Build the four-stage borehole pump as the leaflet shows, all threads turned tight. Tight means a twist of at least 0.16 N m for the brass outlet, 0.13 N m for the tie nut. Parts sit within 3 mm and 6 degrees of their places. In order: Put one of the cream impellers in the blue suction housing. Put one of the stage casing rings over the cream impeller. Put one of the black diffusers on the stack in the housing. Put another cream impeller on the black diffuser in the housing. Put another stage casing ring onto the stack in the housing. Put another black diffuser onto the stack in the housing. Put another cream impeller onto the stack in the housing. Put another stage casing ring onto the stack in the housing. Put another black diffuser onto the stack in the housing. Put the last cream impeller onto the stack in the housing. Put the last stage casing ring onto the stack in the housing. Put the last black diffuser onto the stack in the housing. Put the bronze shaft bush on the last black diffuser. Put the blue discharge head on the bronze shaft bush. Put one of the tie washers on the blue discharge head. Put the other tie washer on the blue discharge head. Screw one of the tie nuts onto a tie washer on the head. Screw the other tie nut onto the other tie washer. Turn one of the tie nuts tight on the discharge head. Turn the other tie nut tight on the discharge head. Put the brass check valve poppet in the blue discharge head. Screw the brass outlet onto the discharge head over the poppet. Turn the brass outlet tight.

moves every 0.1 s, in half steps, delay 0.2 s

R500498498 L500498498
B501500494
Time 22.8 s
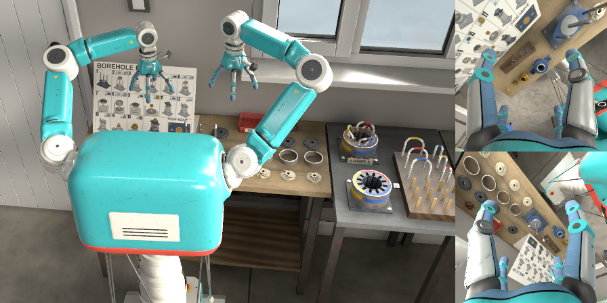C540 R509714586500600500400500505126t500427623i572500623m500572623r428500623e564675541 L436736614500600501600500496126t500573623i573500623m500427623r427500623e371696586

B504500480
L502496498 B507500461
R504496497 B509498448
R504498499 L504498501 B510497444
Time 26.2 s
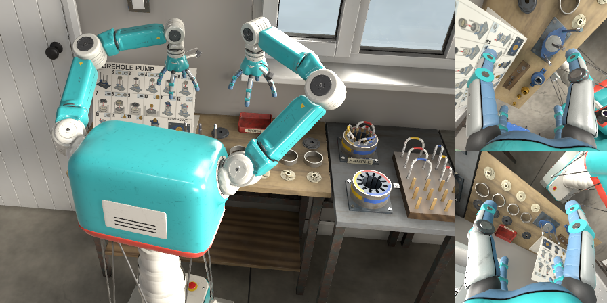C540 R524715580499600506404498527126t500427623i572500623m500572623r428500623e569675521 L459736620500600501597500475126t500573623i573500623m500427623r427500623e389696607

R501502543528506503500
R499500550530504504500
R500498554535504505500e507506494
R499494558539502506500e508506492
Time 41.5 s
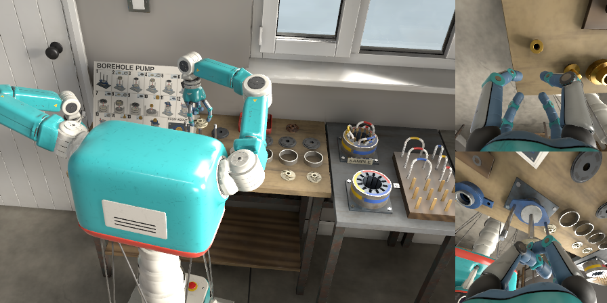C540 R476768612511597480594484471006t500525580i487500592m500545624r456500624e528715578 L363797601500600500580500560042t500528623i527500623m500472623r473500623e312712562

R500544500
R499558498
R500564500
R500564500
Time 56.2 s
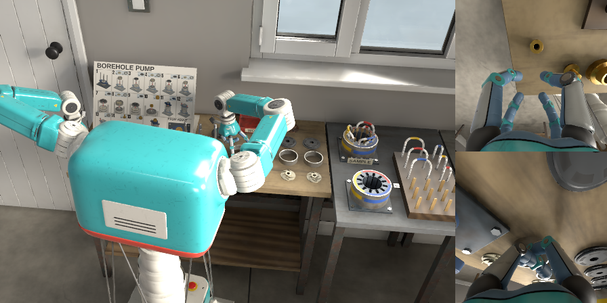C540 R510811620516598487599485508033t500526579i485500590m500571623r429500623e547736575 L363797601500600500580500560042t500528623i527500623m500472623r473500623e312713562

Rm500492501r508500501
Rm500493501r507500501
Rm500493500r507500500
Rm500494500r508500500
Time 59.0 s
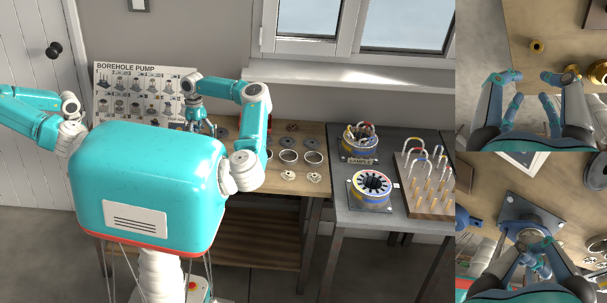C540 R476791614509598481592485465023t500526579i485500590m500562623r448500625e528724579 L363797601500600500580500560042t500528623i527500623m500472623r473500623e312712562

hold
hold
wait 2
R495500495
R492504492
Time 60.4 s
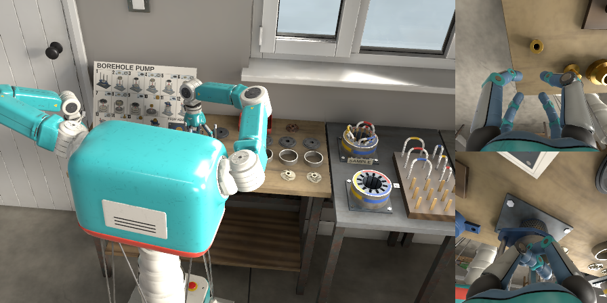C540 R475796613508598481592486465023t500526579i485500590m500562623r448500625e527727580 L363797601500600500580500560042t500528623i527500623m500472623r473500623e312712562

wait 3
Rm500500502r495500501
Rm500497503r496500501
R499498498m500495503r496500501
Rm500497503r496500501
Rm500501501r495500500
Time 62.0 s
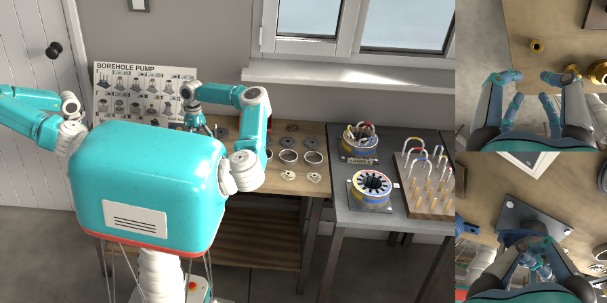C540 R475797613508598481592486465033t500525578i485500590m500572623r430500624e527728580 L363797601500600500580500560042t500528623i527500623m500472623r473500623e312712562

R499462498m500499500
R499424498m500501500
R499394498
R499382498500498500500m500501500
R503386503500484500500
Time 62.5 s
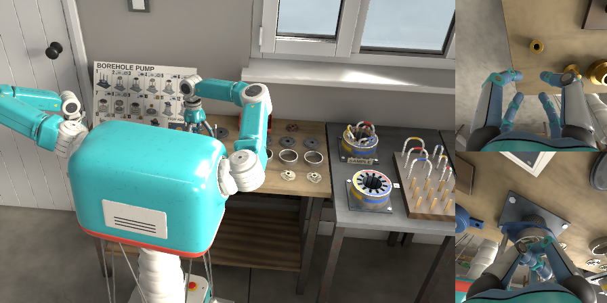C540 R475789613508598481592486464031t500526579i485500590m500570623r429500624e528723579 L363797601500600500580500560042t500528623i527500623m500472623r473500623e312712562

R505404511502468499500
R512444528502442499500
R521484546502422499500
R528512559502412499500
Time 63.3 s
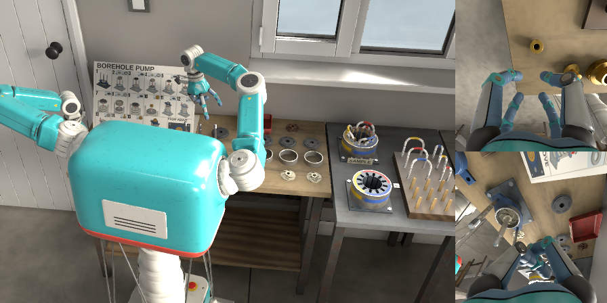C540 R482766627517598492592487537032t500526579i485500590m500571624r429500624e523714578 L363797601500600500580500560042t500528623i527500623m500472623r473500623e312712562

R525582553502416499500
R516578535500436500500
R509564516500458500500
R503536503502478501500
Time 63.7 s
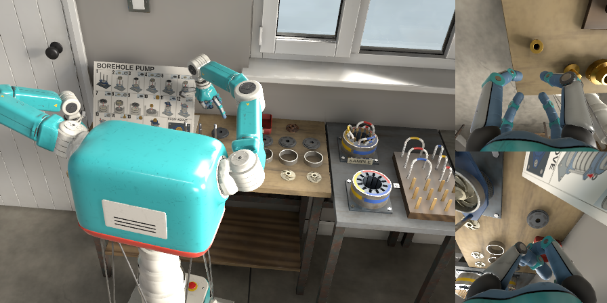C540 R488782640517598504550487586032t500526578i485500590m500571624r429500624e522724580 L363797601500600500580500560042t500528623i527500623m500472623r473500623e312712562

hold
hold
hold
hold
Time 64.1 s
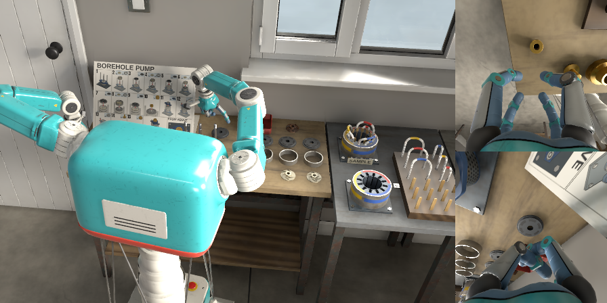C540 R489791643515598508532487594032t500525579i485500590m500571624r429500624e523729580 L363797601500600500580500560042t500528623i527500623m500472623r473500623e312712562

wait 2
R499528498
R501562498498498499500
R501578498
R499574498
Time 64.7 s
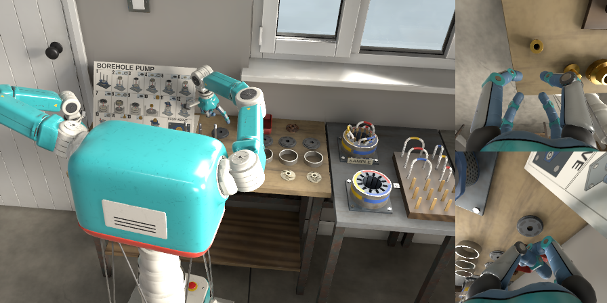C540 R489793643515598508532487594032t500526579i485500590m500571624r429500624e523730580 L363797601500600500580500560042t500528623i527500623m500472623r473500623e312712562

R499560498
R499540498
R499518498
hold
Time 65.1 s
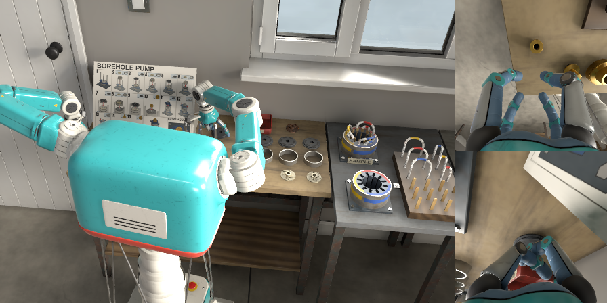C540 R489809642516598507531489594032t500526578i485500590m500571624r429500624e520740580 L363797601500600500580500560042t500528623i527500623m500472623r473500623e312712562

hold
hold
Rm500499499r500500499
Rm500490502r509500502
Rm500488503r511500503
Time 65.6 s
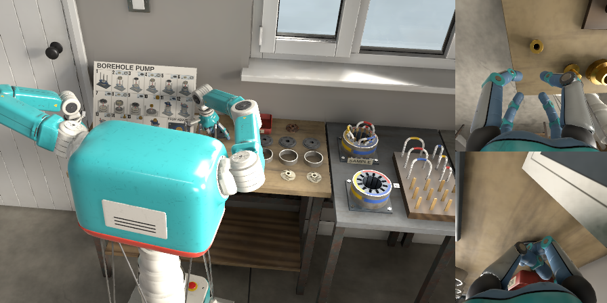C540 R489812642516598507531488594032t500525578i485500590m500571624r429500624e520741580 L363797601500600500580500560042t500528623i527500623m500472623r473500623e312712562

Rm500487503r512500503
Rm500489501r510500501
Rm500491500r508500500
Rm500490500r509500500
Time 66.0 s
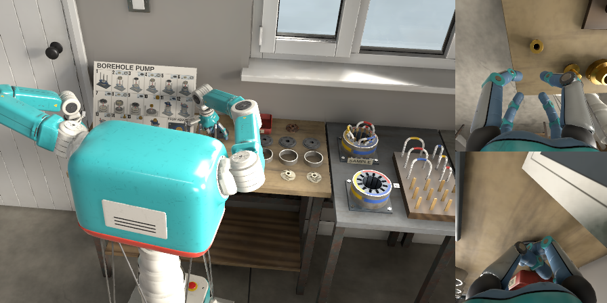C540 R489812642516598507531488594021t500526579i485500590m500560626r439500626e520741580 L363797601500600500580500560042t500528623i527500623m500472623r473500623e312712562

Rm500487501r512500501
Rm500484501r515500501
Rm500483501r517500501
hold
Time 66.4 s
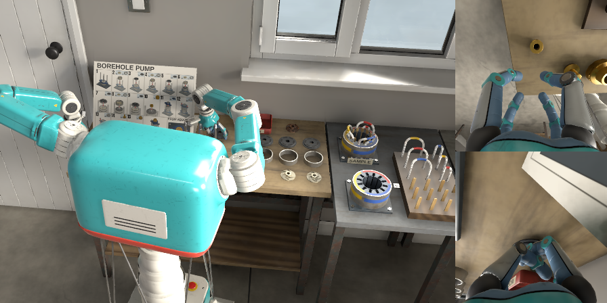C540 R489812642516598507531488594017t500526578i485500590m500556626r443500626e520741580 L363797601500600500580500560042t500528623i527500623m500472623r473500623e312712562

hold
R499464498500504500500
R499426496500510500500
R495396491501524502500
R491382482501538502500
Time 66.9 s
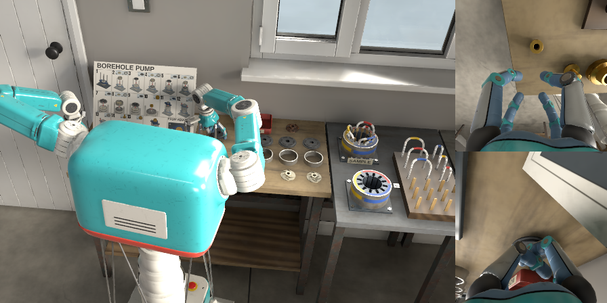C540 R489810642516598507532488594015t500525579i485500590m500554626r444500626e521739580 L363797601500600500580500560042t500528623i527500623m500472623r473500623e312712562

R486378471500552500500
R481384460498564499500
R476394449498576501500
R474406441498584501500
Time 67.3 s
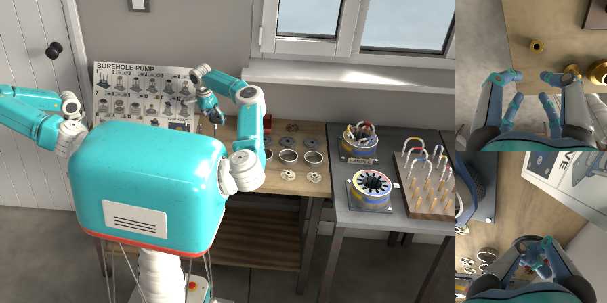C540 R488786639517598503557488581015t500526578i485500590m500554626r444500626e523726580 L363797601500600500580500560042t500528623i527500623m500472623r473500623e312712562

R473422437498588501500
R471442437498588501500
R474464441499586498500e514470490
R477484446499584498500
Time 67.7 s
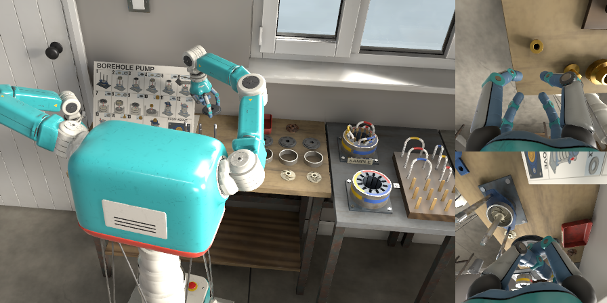C540 R483767628516598494590488542015t500526578i485500590m500554626r444500626e524714578 L363797601500600500580500560042t500528623i527500623m500472623r473500623e312712562

R484506463498570501500
R490524478498552501500
R497520490500528500500
hold
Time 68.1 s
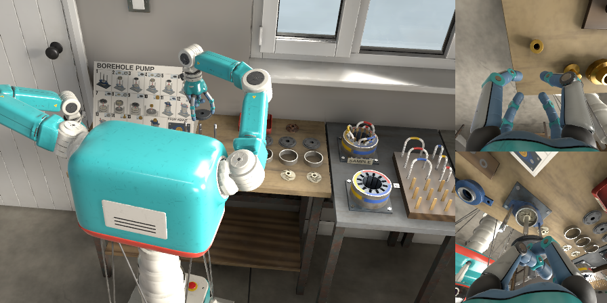C540 R477762615509598485596487476015t500526579i485500590m500554626r444500626e528710577 L363797601500600500580500560042t500528623i527500623m500472623r473500623e312712562

R499496498500500500500
hold
hold
hold
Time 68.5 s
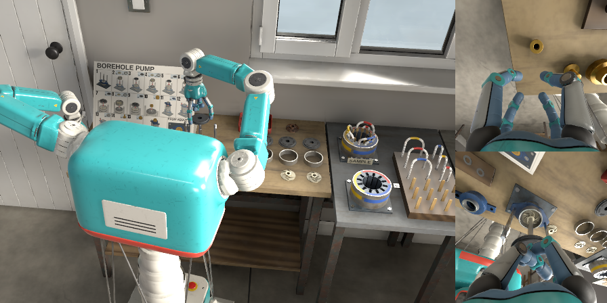C540 R477765614507598484592487464015t500525578i485500590m500554626r444500626e529711577 L363797601500600500580500560042t500528623i527500623m500472623r473500623e312712562

hold
R501500496514500505500
R502504491527500507500
R504512491520500507500
R501526496
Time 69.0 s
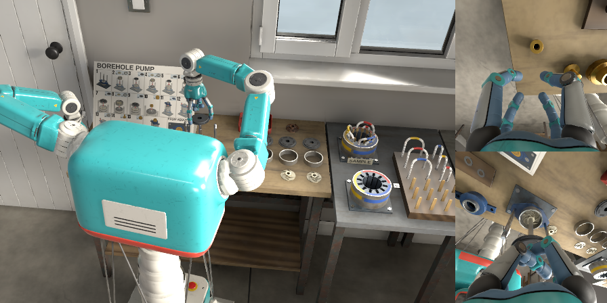C540 R476765614506599488593490464015t500526579i485500590m500554626r444500626e531711576 L363797601500600500580500560042t500528623i527500623m500472623r473500623e312712562

R498556501
R500580500
R500590500
R498586501m499488500r509501500
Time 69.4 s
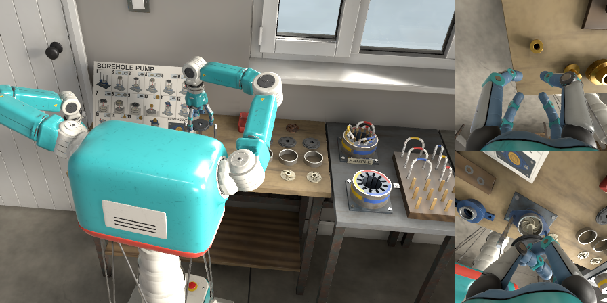C540 R477770613503600497593496463015t500526578i485500590m500554626r444500626e536713576 L363797601500600500580500560042t500528623i527500623m500472623r473500623e312712562

R500562500i497500490m499490500r507501500
R503554497m500491501r509500501
R503554495i498500498
R508552490i498500498
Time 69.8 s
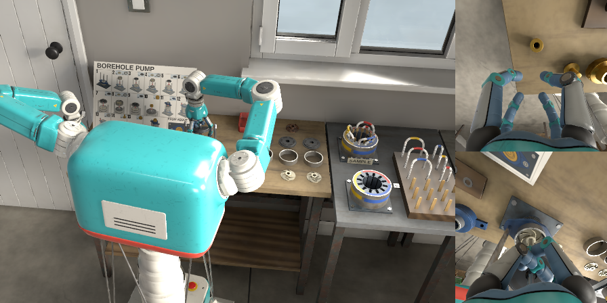C540 R476784614502600498593497463011t500526573i484500585m500551626r447500625e536720577 L363797601500600500580500560042t500528623i527500623m500472623r473500623e312712562

R508544485499500498500
hold
hold
hold
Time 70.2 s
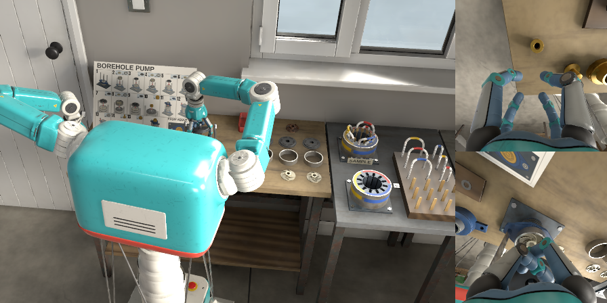C540 R476786615502600496593497463013t500526572i485500581m500553625r448500625e535722578 L363798601500600500580500560042t500528623i527500623m500472623r473500623e312712562

hold
R508530485
R508518485
R508508485
R508500485
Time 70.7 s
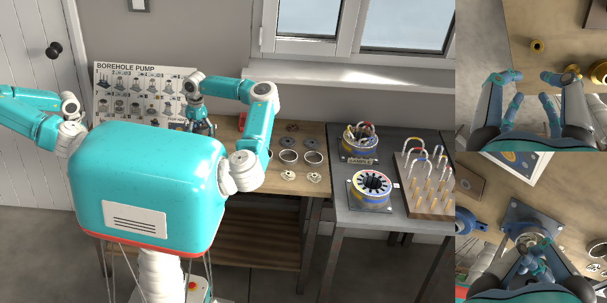C540 R476786615502600494593496462014t500526570i485500581m500553625r448500625e534722578 L363798601500600500580500560042t500528623i527500623m500472623r473500623e312712562

R507496486
R507494486
R507494488
hold
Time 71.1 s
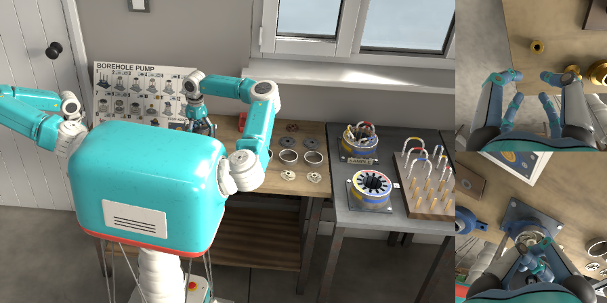C540 R476785615503600495592496462013t500526574i485500584m500553626r449500625e535721578 L363798602500600500580500560042t500528623i527500623m500472623r473500623e312712562

hold
Rm500504500r491500500
Rm500507500r489500499
Rm500508500r487500498
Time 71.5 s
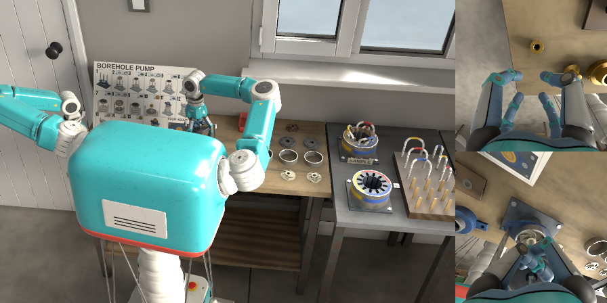C540 R476784614503600497593496462013t500527575i484500586m500553626r449500626e535720577 L363797602500600500580500560042t500528623i527500623m500472623r473500623e312712562

R506502490m500506499r488500497
Rm500501500r493500498
Rm500495500r502500500
Rr508500501
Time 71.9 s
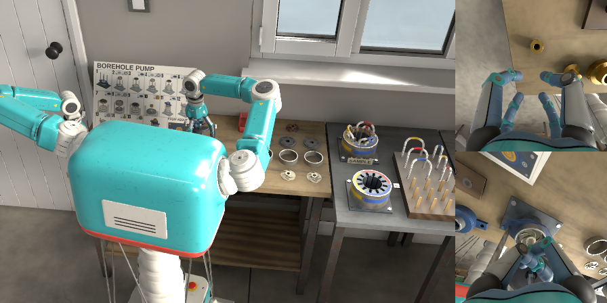C540 R476784614503600496593496462022t500526576i485500587m500562625r434500624e536720577 L363797601500600500580500560042t500528623i527500623m500472623r473500623e312712562

Rm500497499
Rm500499499r506500500
Rr507500501
Rr509500500
Rr509500501
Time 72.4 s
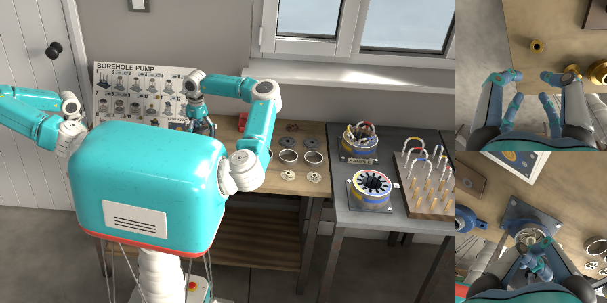C540 R476784614503600496593496463017t500526576i484500587m500557625r439500624e536720577 L363797601500600500580500560042t500528623i527500623m500472623r473500623e312712562

Rr508500500
R502500493r504500501
R502494493r501500501
R503490495r497500502
R503486497r495500501
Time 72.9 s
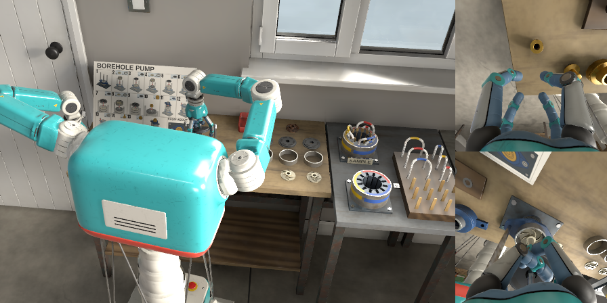C540 R476784614503600496593496462017t500526576i485500588m500557624r447500624e536720577 L363797601500600500580500560042t500528623i527500623m500472623r473500623e312712562

R501484498r493500500
R501488498r493500499
R500492500r497500498
Rr502500498
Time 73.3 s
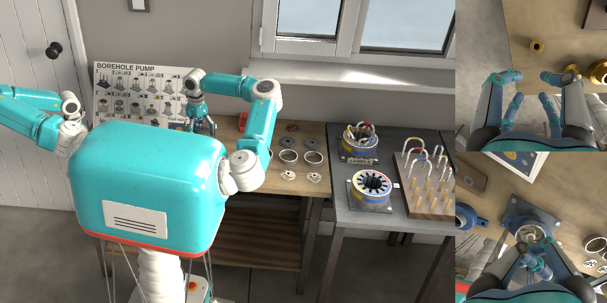C540 R477782613503600496593496463018t500526577i485500589m500557624r442500625e536718577 L363797601500600500580500560042t500528623i527500623m500472623r473500623e312712562

R499496498m500500499r503500499
Rr503500500
R499492498t500489520i508500511m500478499r524500500
R499462498t500464539i545500533m500483499r519500500
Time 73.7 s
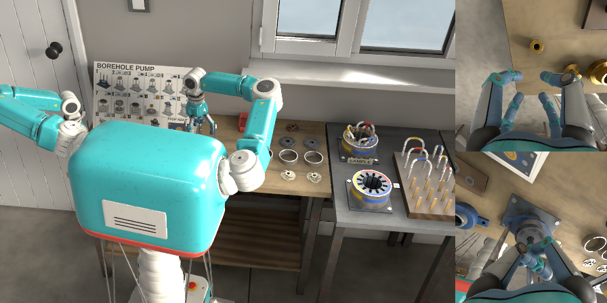C540 R477781613503600496593496463017t500526578i485500589m500557624r441500623e536718577 L363797601500600500580500560042t500528623i527500623m500472623r473500623e312712562

R502428499500502500500t500441543i552500532m500487499r514500499
R517408508502512499500t500444532i544500519
R540408510502524501500t500463511i527500506
R571438487502538501500t500483502i513500501e563460464
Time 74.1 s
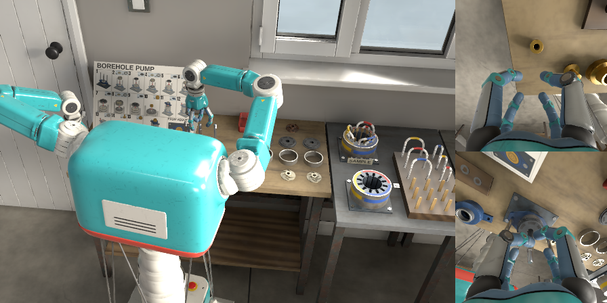C540 R477771614503600496592496461041t500487618i522500620m500541623r459500623e536714576 L363797601500600500580500560042t500528623i527500623m500472623r473500623e312712562

R599480459502548501500e598474449
R602520441502546501500
R591550436501540502500t500498500
R571576440501534502500
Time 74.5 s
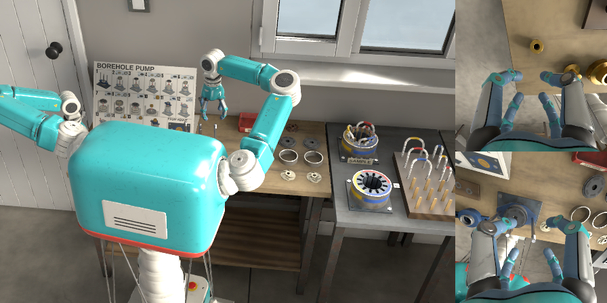C540 R495761609501600499576498435066t500461623i540500623m500540623r459500623e549706569 L363797601500600500580500560042t500528623i527500623m500472623r473500623e312713562

R555592444502530499500
R536604451502522499500
R523608461500516500500
R513596472500512500500e514540498
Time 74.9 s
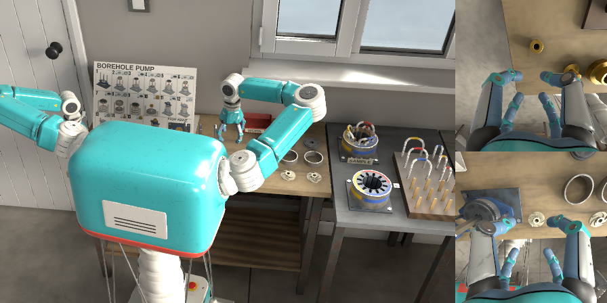C540 R508776598500600500560500420068t500459623i541500623m500540623r459500623e568711558 L363797601500600500580500560042t500528623i527500623m500472623r473500623e312713562

R505572480e507532502
R499538490500502500500
hold
R500498500
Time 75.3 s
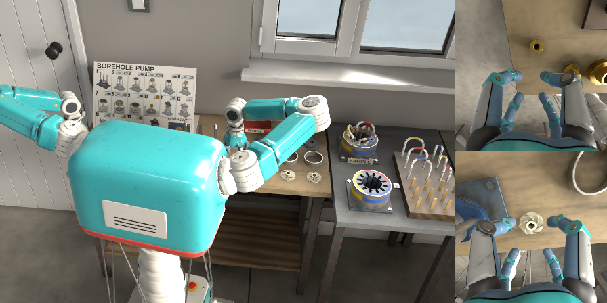C540 R512798591500600500552500415068t500459623i541500623m500540623r459500623e572720557 L363797601500600500580500560042t500528623i527500623m500472623r473500623e312712562

hold
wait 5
R502498499
hold
hold
